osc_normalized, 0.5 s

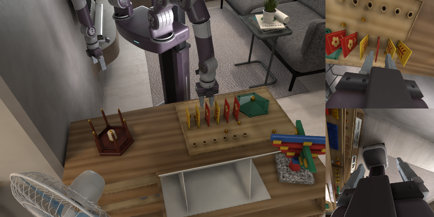R 328 -117 170, 0 -1 -100, 0 -100 1, 94. L 115 555 151, 1 0 -100, 87 -50 1, 36. Base. Camera 769 1152 996, -40 -60 -70, -77 63 -10

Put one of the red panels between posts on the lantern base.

[0.000, 0.000, 0.000, 0.000, 0.000, 0.000, -1.00, -0.011, 0.011, -0.120, 0.000, 0.000, 0.000, 0.24, 0.000, 0.000, 0.000]
